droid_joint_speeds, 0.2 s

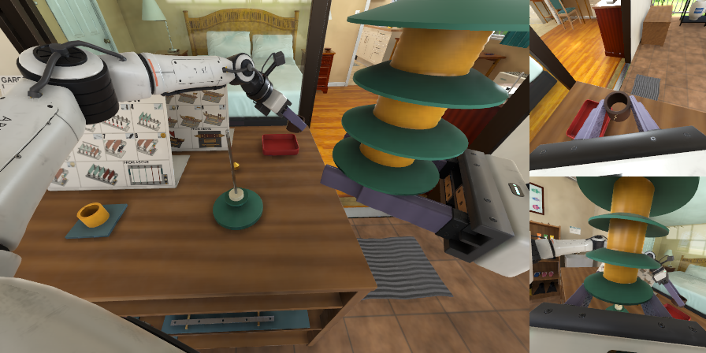R joints 55 60 -51 134 -61 21 -34, 377 9 316, 19 98 0, 98 -19 0, 77. L joints 106 31 -114 60 -54 38 156, 742 152 177, 57 -47 -68, -65 -76 -2, 54. Torso joints 350. Base. Head 21 42. Camera 148 31 466, 69 27 -67, 37 -93 0

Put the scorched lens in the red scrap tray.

[0.00, 0.00, 0.00, 0.00, 0.00, 0.00, 0.00, 0.39, -0.33, -0.12, -0.22, -0.53, -0.13, -0.60, 0.43, 0.62, 0.000, 0.000, 0.000, 0.00, 0.00, 0.00]
